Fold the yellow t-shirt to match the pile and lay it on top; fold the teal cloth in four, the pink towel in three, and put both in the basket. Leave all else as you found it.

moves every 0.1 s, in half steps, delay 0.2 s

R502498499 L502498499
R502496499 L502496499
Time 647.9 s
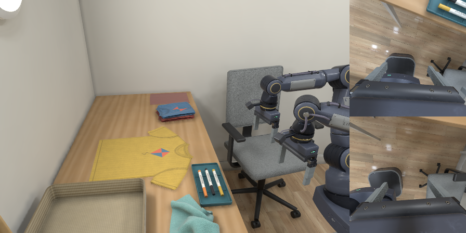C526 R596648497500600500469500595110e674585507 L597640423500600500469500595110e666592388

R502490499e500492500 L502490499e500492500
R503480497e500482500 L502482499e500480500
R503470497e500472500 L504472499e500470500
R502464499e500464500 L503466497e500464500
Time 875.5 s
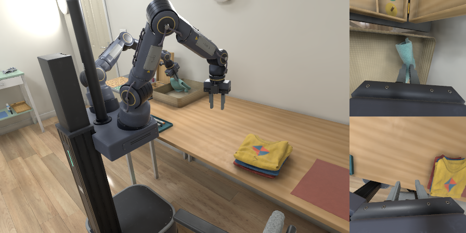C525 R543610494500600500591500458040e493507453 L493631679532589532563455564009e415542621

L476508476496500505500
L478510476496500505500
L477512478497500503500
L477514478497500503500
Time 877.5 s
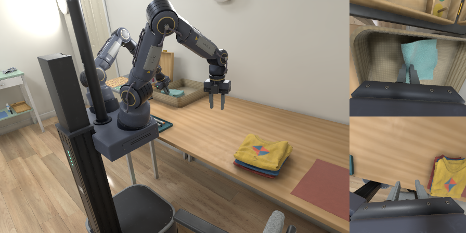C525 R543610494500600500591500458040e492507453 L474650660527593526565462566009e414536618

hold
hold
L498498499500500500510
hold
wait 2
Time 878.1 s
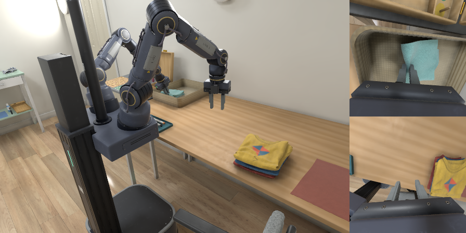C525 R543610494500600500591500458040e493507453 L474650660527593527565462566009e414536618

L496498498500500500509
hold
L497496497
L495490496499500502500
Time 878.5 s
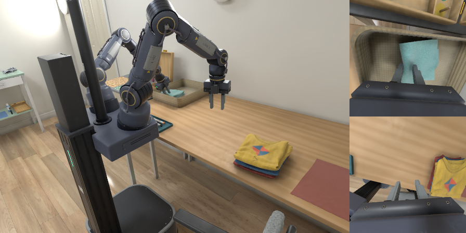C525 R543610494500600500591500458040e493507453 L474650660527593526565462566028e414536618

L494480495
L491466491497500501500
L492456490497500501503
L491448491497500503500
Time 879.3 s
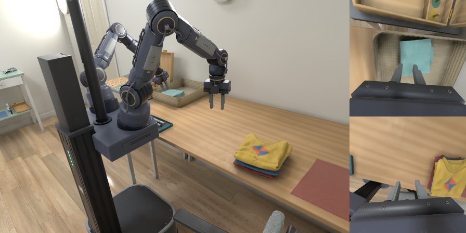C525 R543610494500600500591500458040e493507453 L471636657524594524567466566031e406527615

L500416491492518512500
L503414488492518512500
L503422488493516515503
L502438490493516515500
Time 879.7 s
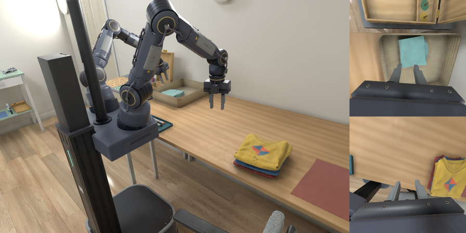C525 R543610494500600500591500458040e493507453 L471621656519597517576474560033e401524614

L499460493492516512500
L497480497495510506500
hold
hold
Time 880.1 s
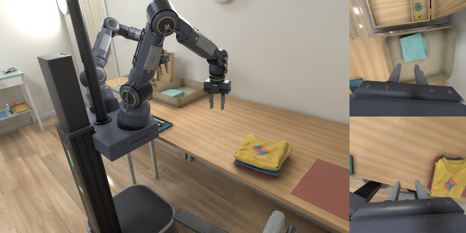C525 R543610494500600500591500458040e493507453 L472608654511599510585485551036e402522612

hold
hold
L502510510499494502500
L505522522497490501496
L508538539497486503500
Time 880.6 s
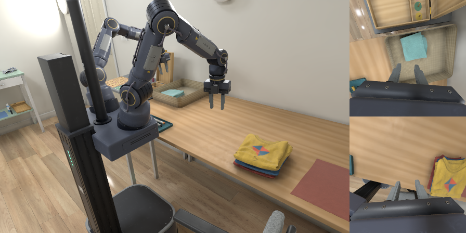C525 R543610494500600500591500458040e493507453 L472607654510599510585487551036e402522612

L511552553497486503494
L514568564495486502500
L515574568496486500500
L514576564497486501500
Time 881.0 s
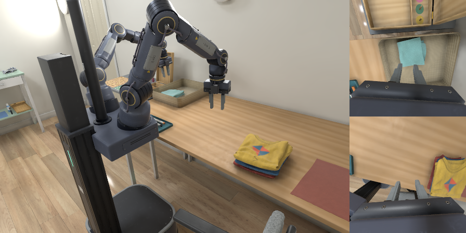C525 R543610494500600500591500458040e493507453 L475619666507600507579491560030e411535619

L511576558497486501496
L508568544497486501500
L506562529497488501500
L502552514499492502500
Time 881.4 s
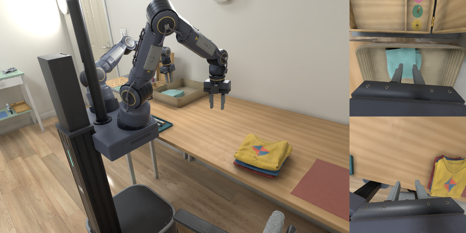C525 R543610494500600500591500458040e493506453 L478634677505600504573494568026e419550623

L498544504
L498534499
L498530499
L497524501
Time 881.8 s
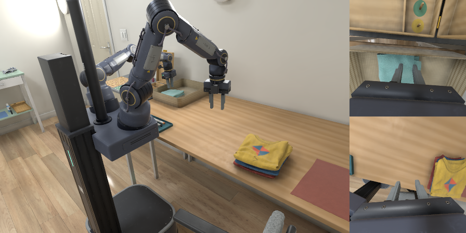C525 R543610494500600500591500458040e493506453 L479646680504600503570495571026e424564624

L498520499
L498518499
L498514499
L498510499
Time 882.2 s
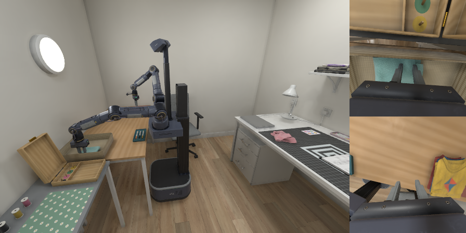C523 R377629657500600500454500589040e442526659 L314669471495600500401495487026e391586482

L502506500
hold
L504502501
hold
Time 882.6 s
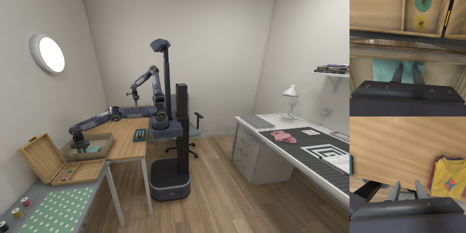C523 R377629657500600500454500589040e442526659 L314671471495600500401495487025e390588482

hold
L502502500500500500495
hold
hold
hold
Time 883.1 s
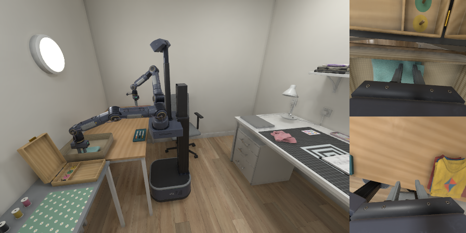C523 R377629657500600500454500589040e442526659 L314671471495600499401495487023e390587482

L502500501500500500495
hold
L504502501500500500495
hold
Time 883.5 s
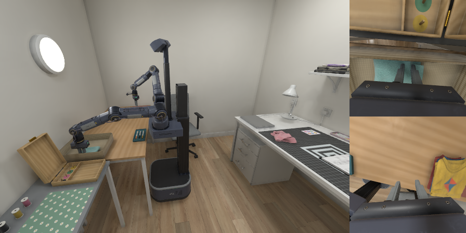C523 R377629657500600500454500589040e442526659 L314671471495600499401495487017e390587482

hold
hold
L502502501500500500494
L502502501500500500494
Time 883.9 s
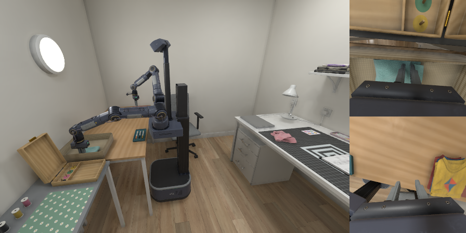C523 R377629657500600500454500589040e442526659 L314671471495600499401495487013e390587482

hold
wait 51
L504498499
L504492501e503500493
L502486501
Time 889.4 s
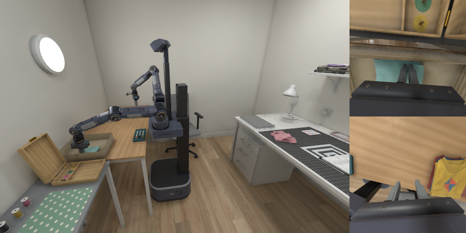C523 R377629657500600500454500589040e442526659 L314671471495600499401495487005e391587482

L502480501
L502476501
L502478501
L502486500
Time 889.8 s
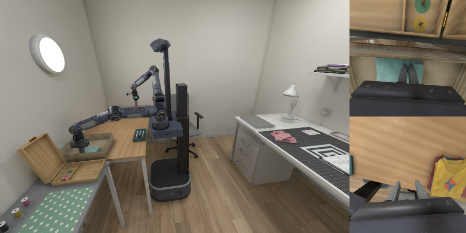C523 R377629657500600500454500589040e442526659 L314668471495600499401495487005e391585481

L502494500
L502496500
hold
hold
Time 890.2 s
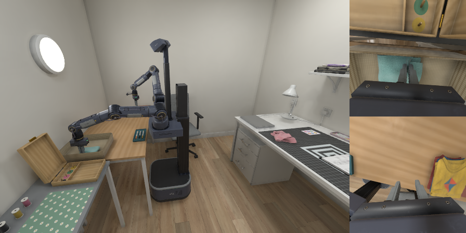C523 R377629657500600500454500589040e442526659 L314666471495600499401495487005e391584481

L499500502500504502500
L497500505499508504500
L494500510499510506500
L491498512497510507500
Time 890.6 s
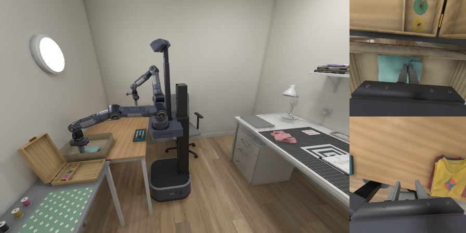C523 R377629657500600500454500589040e442526659 L313666472494600499401494489005e392583481

L487500513497510507500
L489502513499510506500
L490502510499508506500
L494502508499508506500
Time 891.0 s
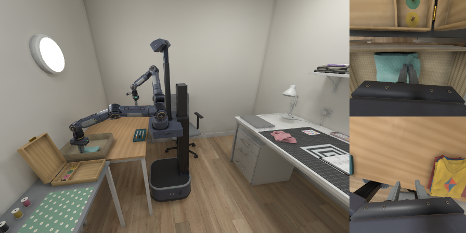C523 R377629657500600500454500589040e442526659 L311666474489599499401489496005e391583482

L495504505499506504500
L500508502
L500512502
L500514500
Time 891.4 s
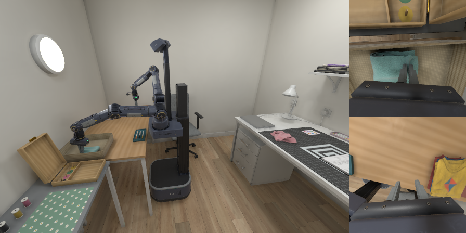C523 R377629657500600500454500589040e442526659 L309667476486599499401486501005e391583482

L500512500
L500510500500500500504
hold
L498502499500500500509
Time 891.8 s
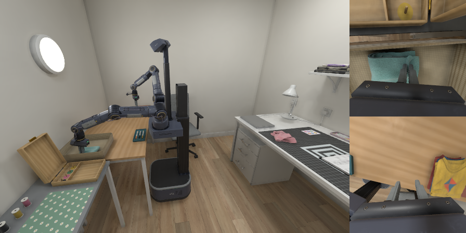C523 R377629657500600500454500589040e442526659 L309670476486599499401486501005e391585482

L494500499
L492502500500500500514
L494500499
L496500499500500500507
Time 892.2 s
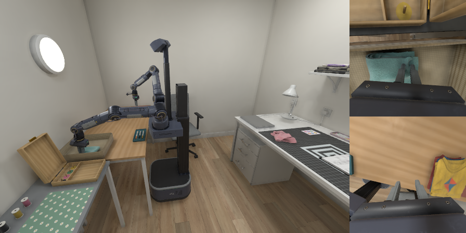C523 R377629657500600500454500589040e442526659 L307670476486599499401486501020e390588484

L496502501
L498500500
L500492500
L502486501
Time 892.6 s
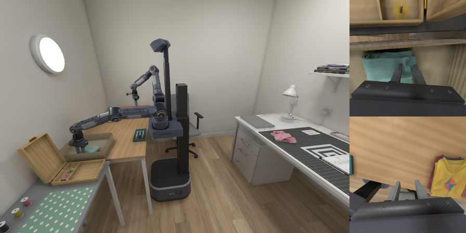C523 R377629657500600500454500589040e442526659 L306670476487599498401487501029e389590486

L504472501
L504460501
L507454503
L509452504500500500503
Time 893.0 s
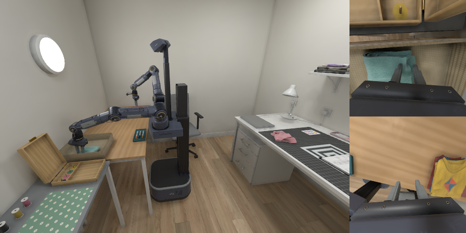C523 R377629657500600500454500589040e442526659 L306667476486599498401486501028e389588485

L516446509500506500500
L528440514500512498504
L542430523499516496500
L556422530499516496500e543412482
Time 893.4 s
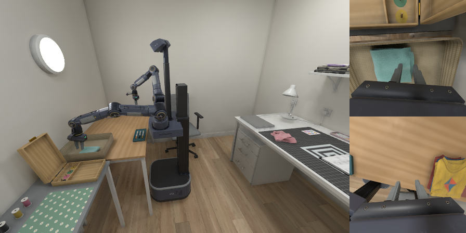C523 R377629657500600500454500589040e442526659 L308657477486599498401486503029e391578484

L566418536499516496500e551410482
L570420537499516496500
L566426538499516496500
L559438532499516496504
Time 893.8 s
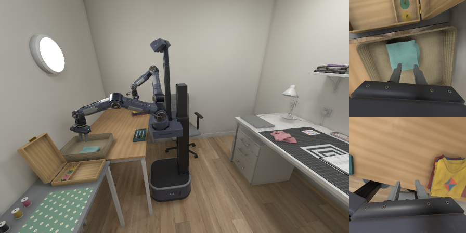C523 R377629657500600500454500589040e442526659 L318642483488599499402489514032e400560480

L547454524499516496500
L532470515499514496500
L516484509500510498500
hold
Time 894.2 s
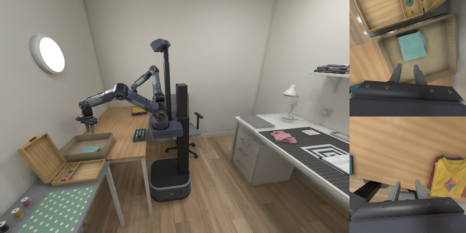C523 R377629657500600500454500589040e442526659 L331628490490599499404491526035e410546479

hold
L502500500
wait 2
R502494491500504502506 L509494502498512500506
R502486483499508504512 L515488505497524503513
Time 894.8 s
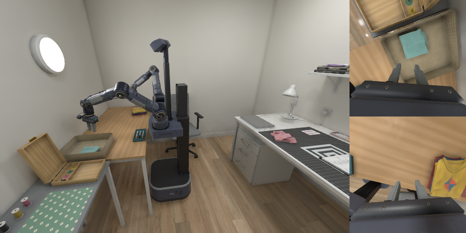C523 R377629657500600500454500589040e442526659 L332627491491600499405492531036e412544479

R501476471497510507500 L525478511495530503500
R503468458497510507518 L536470514495530503519
R501458444497508507500 L546460520495530503500
R501452432499508506506 L555452524495530503506
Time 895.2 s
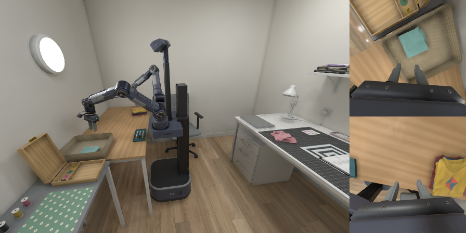C523 R377625653496600499459500591058e445522654 L336624493489599498412491547050e417540479

R501446426499510506500 L562448529495530503500
R502440419497510507506 L569444531494530501507
R503438415497508507500 L571440533494528501500e568462501
R502434411497508507506 L576436536495530503506e572464502
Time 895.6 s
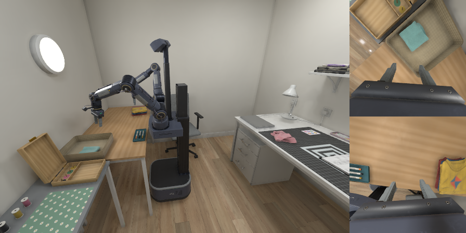C523 R377615638491600499466498594070e451517643 L348614498485599496425491565068e430530479

R502434409497510505500 L576438536495530503500
R502434409497510505506e518494479 L576438536494530501506
R501436414496508507500e513496485 L572440535496530501500
R501438418497508507506e505498497 L569440533496530501507
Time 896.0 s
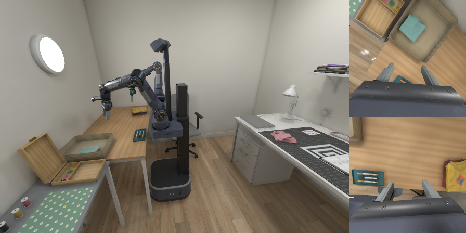C523 R377601619487599498472498596082e456515637 L364600506482598495441493581080e447522481

R500442422497508507500e493502512 L566444530494528501500
R501450432497510507506e481508523 L560450529495530503506
R501458442496510507500e470512538 L549460526495530503500
R501464452497508507506e457516547 L539466520494528501507
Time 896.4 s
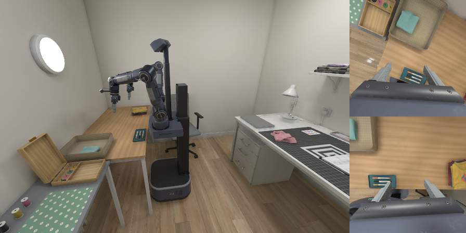C523 R377589603482598498478498598089e457515637 L376590512480598495458496591087e459519483

R498474466497508507500 L528474516496530501500
R497484480497510505500 L516484509496528501500
L511492504496518501500
hold
